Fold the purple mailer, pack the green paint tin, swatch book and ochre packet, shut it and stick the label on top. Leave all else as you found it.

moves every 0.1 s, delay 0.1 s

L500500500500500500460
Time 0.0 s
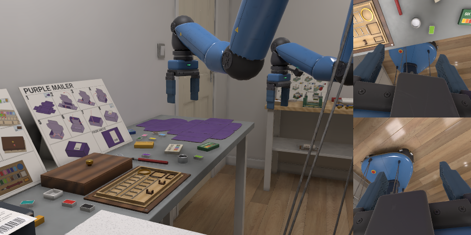C510 R604544566500600500573500568094e636504495 L510530512500600500573500568094e545496444

R488500495501499500500 L505504491504502502460
R470500488504499501500 L512511476511504506460
R460499481505499502500 L517513466514505508500
R458498478505498502500 L519511462513506508460
R458498478505498502500 L519510462510507507460
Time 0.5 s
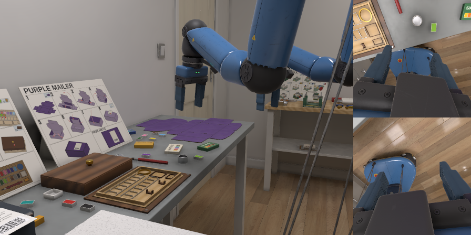C510 R589544559498600506572497570094e635504492 L517535499490598518579496562056e557504421

R458500480505499503500 L519511463508506506460
R457501481504499504500 L519512464506506505460
R457500481503499504500 L520512463504506505500
R457500480502500504500 L520512462503506505500
R457500479502500505500 L520511461503507504500
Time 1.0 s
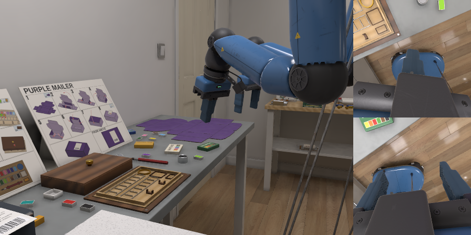C510 R565544548493599514571495570094e630504491 L528542478483594530586499552000e572502389

R457499478502500505500 L515508471502505503500
R457499478502501504500 L506503488501502501500
R457499480501502505500
R457500480501502505500
R469500485
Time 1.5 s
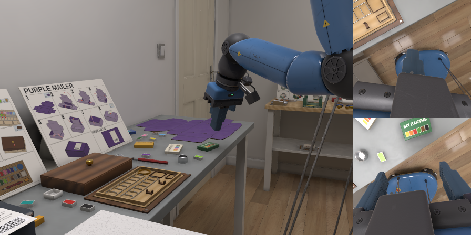C510 R541544536485597518573499569094e621502492 L532544471482593533588500547000e576499380

R487499493500500502500
R499499498
hold
hold
L500500500
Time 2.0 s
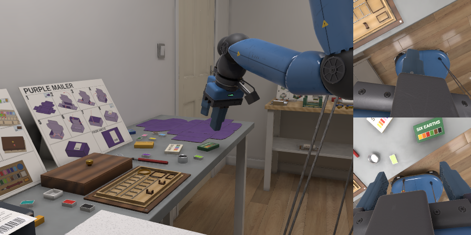C510 R538544534483597518573500568094e620502492 L532544471482593533588500547000e576499380

hold
R499501501
hold
hold
hold
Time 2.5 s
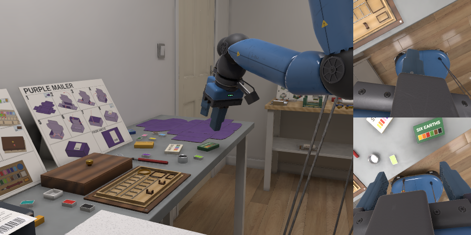C510 R538544534483597518573500569094e620502492 L532544471482593533588500548000e576499380

B501498501
B502494502
B504488504
B506481506
B509475509
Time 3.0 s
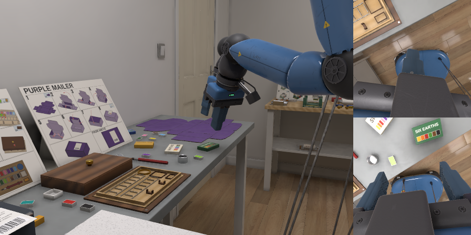C510 R539544537483597518572500569094e621502497 L533544474482593533587499549000e580499384

B511470511
B512464513
B514459514
B516455516
B517451518
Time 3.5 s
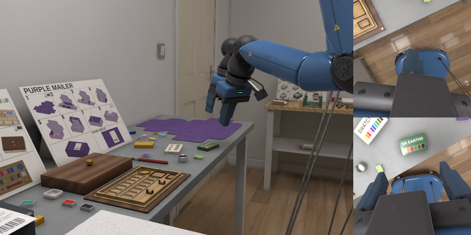C510 R544544553482597517568500573094e628502517 L542544490480593532585500553000e592499402

B519446519
B520443520
B521440521
B522437522
B524435523
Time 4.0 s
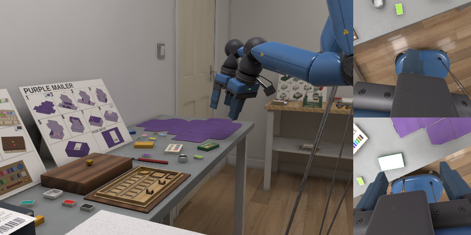C510 R550544578481597515562500578094e637502548 L553544514478593530580500560000e610499431

B524435524
B524434524
B523433524
B523433524
B523435523
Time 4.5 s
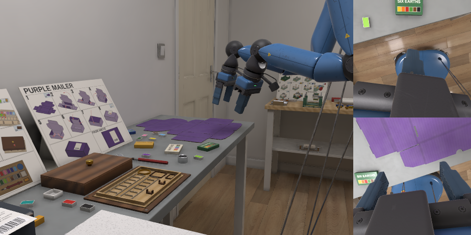C510 R553544607480597513555500584094e643502585 L562544544475593528574500567000e627499466

B523437522
B522438522
B521440521
B520444520
B519447519
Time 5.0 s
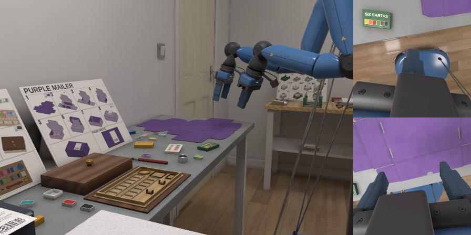C510 R555544634478597512547500588094e646502619 L569544572473593526568500573000e640499499

B517451517
B515456516
B514461514
B512466512
B510471510
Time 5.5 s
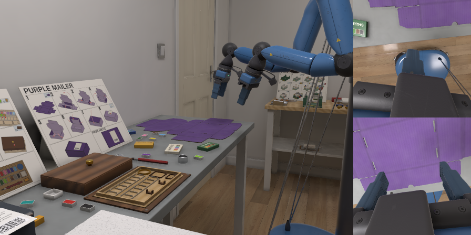C510 R554544652478597510542500591094e646502643 L572544591471593524564500577000e647499523

B508477508
B506483506
B503489504
hold
hold
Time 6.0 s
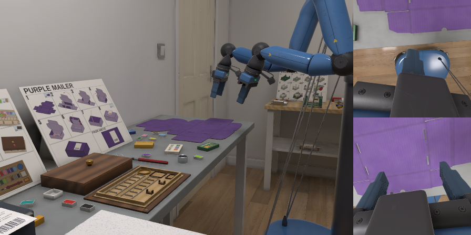C510 R554544659478597510540500592094e646502651 L573544598471593523562500578000e650499531

hold
hold
hold
hold
hold
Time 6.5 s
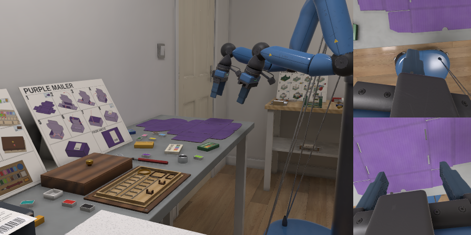C510 R554544658478597510540500591094e646502651 L573544598471593523563500578000e650499531

hold
hold
hold
R500504500e500504500 L500504500e500504500
R500511500e500511500 L500511500e500511500
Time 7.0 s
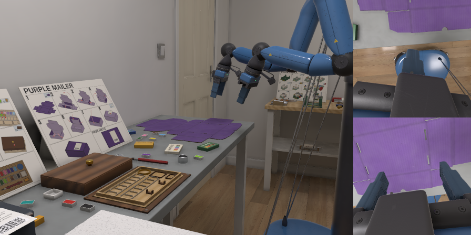C510 R554545658478597510540500591094e646502651 L573545597471593524563500578000e650499531

R500519501e500518500 L500518500e500518500
R500523500e500521500 L500523500e500521500
R500523500e501521500 L500524500e500521500
R500520500e500520500 L500520500e500520500
R500513500e499518500 L500513500e499519500
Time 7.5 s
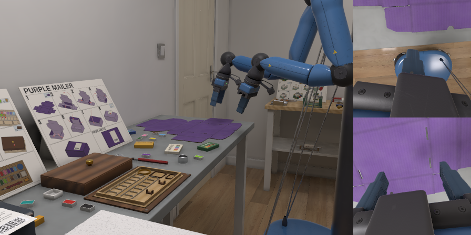C510 R554557658478597510540500591094e646513651 L573556598471593523563500578000e650510531

R500505500 L500505500
hold
hold
hold
hold
R486509503499500499500 L512513509503502504500
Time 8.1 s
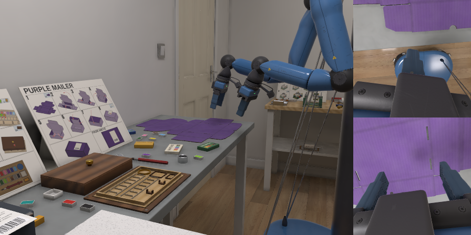C510 R554558658478597510540500591094e646515651 L573558598471593523563500578000e650513531

R472519507499500497500 L523526518507504508500
R468522509499500497500 L527530520508504509500
R468522509499501497500 L527529521509504509500
R471522509499501497500 L527529521509505509500
R476524507499500498500 L526527519508504508500
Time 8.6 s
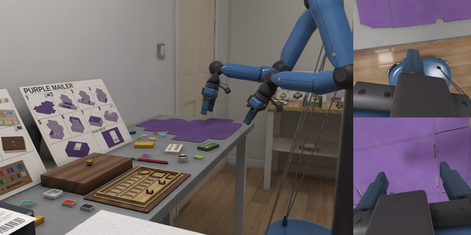C510 R539569662483598508541500591094e627508653 L585571607460584536567500574000e642508514

R486526504 L518516513506503505500
R495525502
R500519501
R500512500
R500508500
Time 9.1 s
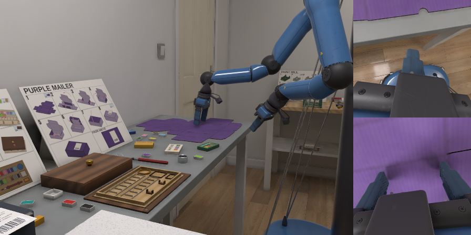C510 R534581664484598507541500591094e620504654 L591577612456579543570500572000e636508512

R501507500
R506505500
R513505500
R525505499
R535505498
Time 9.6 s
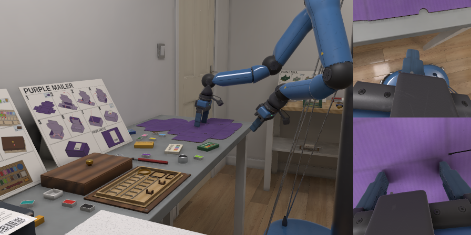C510 R536582663483598508541500591094e626508654 L591577612456579543570500572000e636508512

R535505497
R531505495
R527505493
R523505492
R515505494
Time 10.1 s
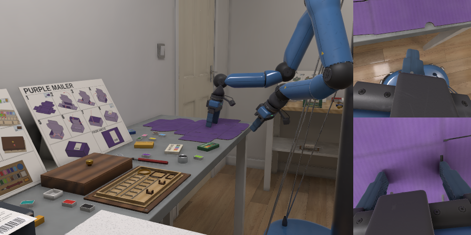C510 R551582661483598508541500591094e641514652 L591577612456579543570500572000e636508512

R508505497
hold
hold
R496498502499501499500
R489492503499502499500
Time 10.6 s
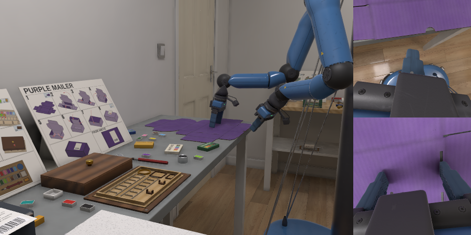C510 R553582660483598507541500591094e642514652 L591577612456579543570500572000e636508512

R489495503
R497505501500501499500
R500508500
R501506499
R503505499
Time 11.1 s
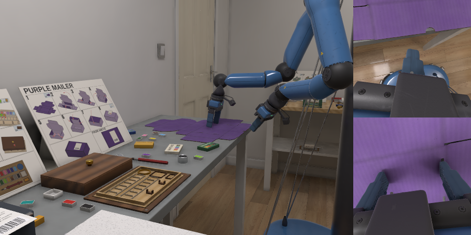C510 R550582661485599507543500590094e638513653 L591577612456579543570500572000e636508512

R506506497500500500500
R512506495
R516506493
R513506494
R508506497
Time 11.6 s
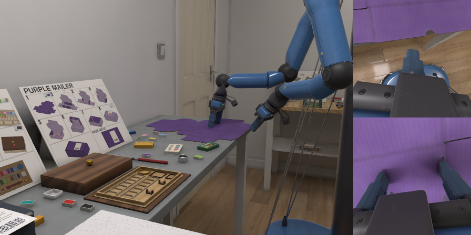C510 R553582659483598508543500590094e643515652 L591577612456579543570500572000e636508512

hold
hold
R502511500 L496511495500502500500
R501514500500501499500 L494521491499503500500
R501515500 L495526493
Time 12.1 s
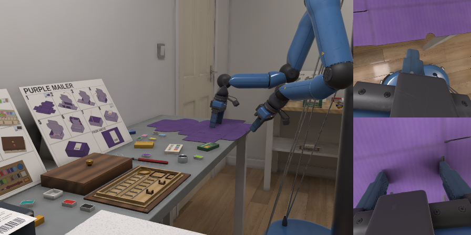C510 R554582659484598508543500590094e642514652 L590580610457579544571500570000e639508513

L495526500
L493517503
L491506503
L488500505
L486496507
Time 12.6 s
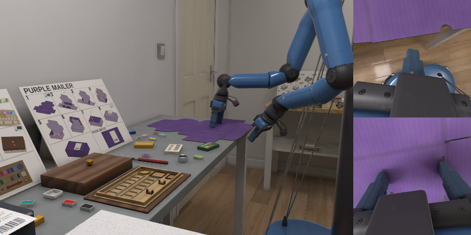C510 R554582659484598508543500590094e642514652 L587589610457579544572500570000e641510518

L489492505
L493488503
L495484502
L493480504
L487478507
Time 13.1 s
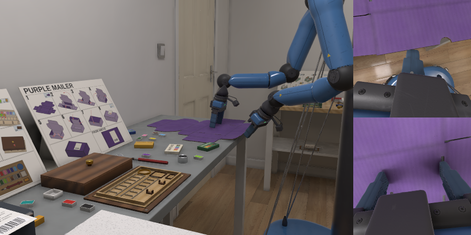C510 R554582659484598508543500590094e642514652 L584582612457579544572500570000e643510519

L480476511
L474477515
L471482517
L468490517
L466496519
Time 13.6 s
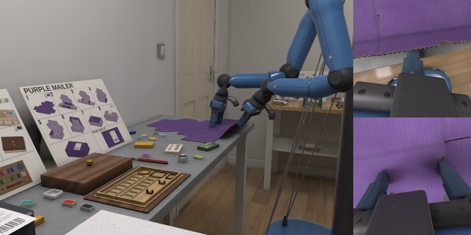C510 R554582659483598508544500590094e642514652 L575572616457579544572500570000e644512525

L467500524
L468501528
L471502525
L475503518
L480508512
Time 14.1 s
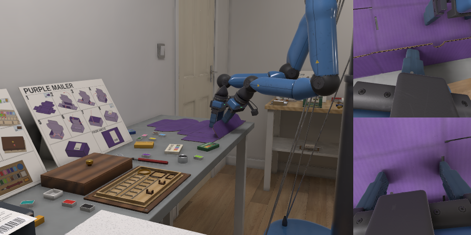C510 R554582659484598508544500590094e642514652 L558571627457579544572500570000e634518543

L483512509
L485514507
R497502501 L501500499
L504499498499500499500
R497502501500500500500
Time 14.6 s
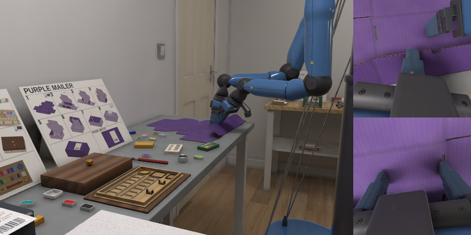C510 R553582659484598508544500590094e642514652 L555571629457579544572501570000e633518544

hold
L501502499
hold
hold
R501505501500502500500 L497505500500502499500
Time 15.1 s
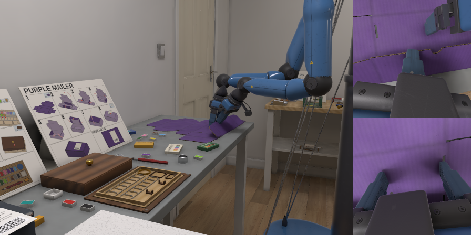C510 R553582659484598508544500590094e641514652 L554572630457579544572500570000e633518544

R501507501500503500500 L494507500500504499500
R501508500 L492509502500503500500
R501508500500502499500 L490513503
L490516504
R501509500 L491518504
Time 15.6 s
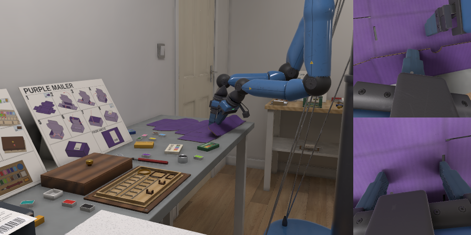C510 R553582659483598509547500588094e641514652 L552573630459578546575500566000e631518547

L491520504
R501510500 L491521503
R501511500 L492521503
R501513500
R501514500
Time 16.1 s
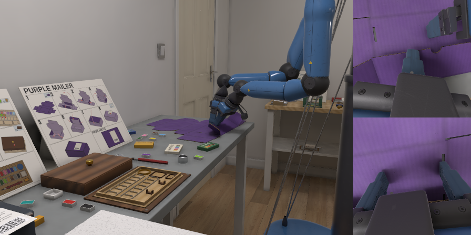C510 R553582659483598509548500588094e641514652 L551575631458578547575500566000e630518548

R501515501
hold
hold
hold
hold
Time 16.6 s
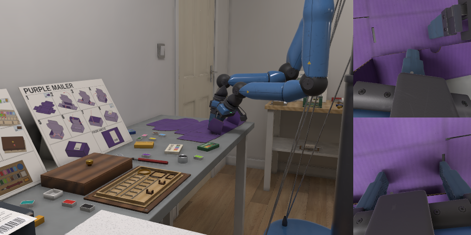C510 R553582659483598509548500588094e641514652 L550577631459578547575500566000e629518549

L498498499499501499500
L503485495499502499500
R501515501 L513478489
L524478483500500499500
L527489473498497496500
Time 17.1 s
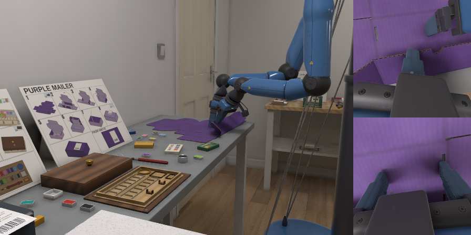C510 R553582659484598508548500588094e641514652 L555569628460579547576500565000e636517542

L524500464497493492500
L521506462497491490500
L517508463496490490500
L507513468496489490500
L497519474496489491500
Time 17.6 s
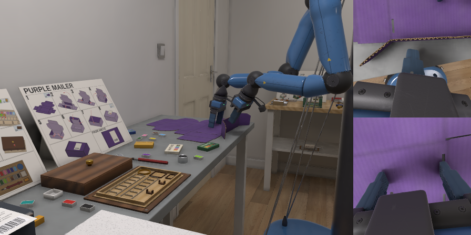C510 R553582659484598509548500588094e641514652 L568569608466587537565493576000e647514534

L491521478496488491500
L487521479496488491500
L479517482499493489500
L471512486501499488500
L466507494501501490500
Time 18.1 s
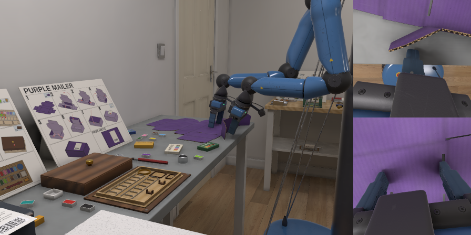C510 R553582659484598509548500588094e641514652 L561579596478593529549485586000e642517545

L465505503500501491500
L468504512500502491500
L472503519499502490500
L479503527497502490500
L487503533495502491500
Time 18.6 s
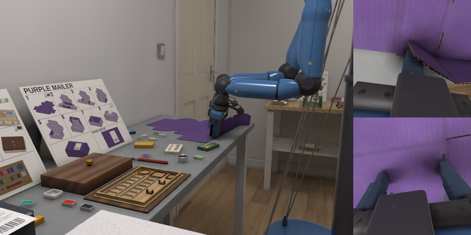C510 R553582659484598509548500588094e641514652 L546581600494595530548476584000e623519553

L496503534492503492500
L503502532491503492500
L510501527491502492500
L514501522491502493500
L517501516492502494500
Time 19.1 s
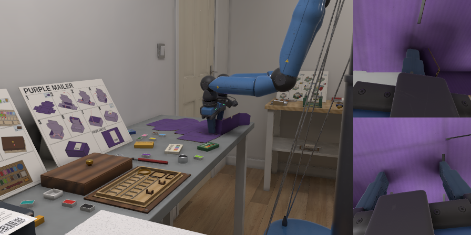C510 R553582659484598509548500588094e641514652 L547581617512598514549481585000e605515566

L519501511493501496500
L516501506496500497500
L512502503498500497500
L508502501
L505501500
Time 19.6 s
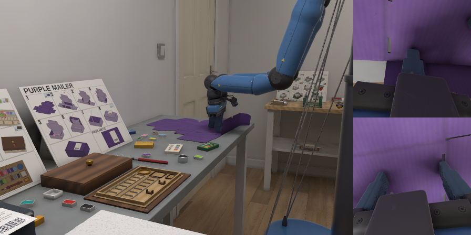C510 R553582659484598509548500588094e641514652 L556581622518598505549486586000e606515568

hold
L500502500
L484500505501500500500
L466498510502500503540
L455496511502500504540
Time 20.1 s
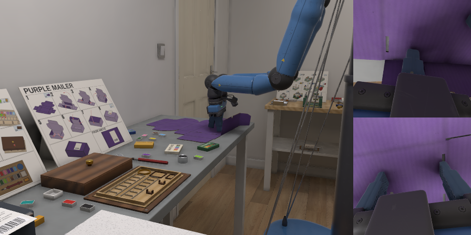C510 R553582659484598509548500588094e641514652 L552580623517598507549486586000e602514571

L453496508502499504540
L454495499501499505535
L456495490500500505500
L456496486500500504500
L456497486500499503500
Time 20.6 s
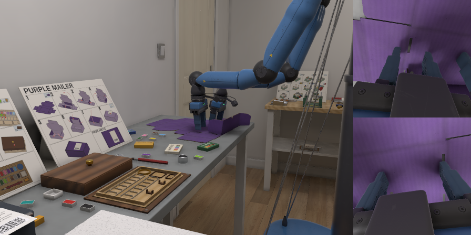C510 R553582659484598509548500588094e641514652 L528577622508599509549488586041e588507575

L456501491499499503500
L458505496498500502500
L473504499498500501500
hold
hold
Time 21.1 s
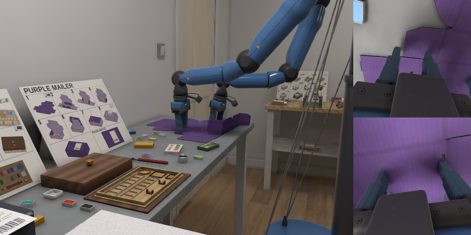C510 R553582659484598508548500588094e641514652 L510577618505600507549492587041e575499579

hold
hold
hold
L497503502
L496504503
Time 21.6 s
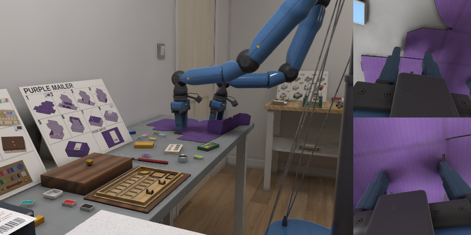C510 R553582659484598509548500588094e641514652 L510577618504600507549492587041e575499578

L496504502
hold
hold
L497503502
L496509502
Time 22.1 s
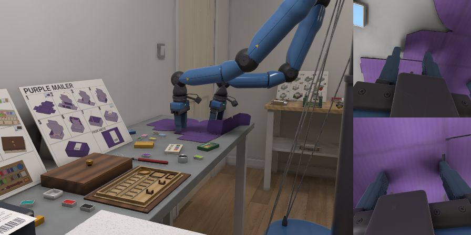C510 R553582659484598509548500588094e641514652 L509578618504600507549492587041e574498579

L496514503
L497514503
L498510503
L500506505
L502503507
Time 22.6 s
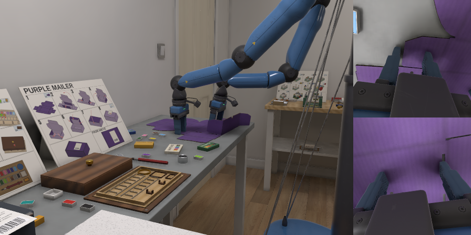C510 R553582659484598509548500588094e641514652 L509583619504600507549492587042e571495581

L502503507
L500502504
L500498504
L501493505
L502487507
